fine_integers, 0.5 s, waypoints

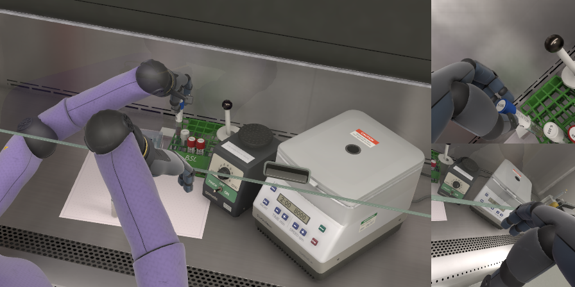R 523 11 331, 0 0 -100, 100 0 0, 83, tips 17 -11 104, 26 92 107, 7 92 107. L 795 411 170, 15 13 -98, -75 -63 -20, 13, tips 17 -24 105, 26 -53 107, 7 -53 107. Camera 82 -784 1180, 44 64 -63, 85 -53 6
52260,1058,33150,-22202,-22220,43,8260,1666,-1082,10422,2632,9174,10657,718,9174,10657,79455,41082,17037,-26725,12500,-1236,1334,1699,-2380,10535,2632,-5274,10670,718,-5275,10671

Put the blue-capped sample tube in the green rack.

52255,1040,33165,-22203,-22219,24,8260,1666,-1081,10422,2632,9174,10657,718,9174,10657,79412,41136,15769,-26666,12592,-1244,76,1760,-3413,10267,2632,-4615,10445,718,-4985,10535
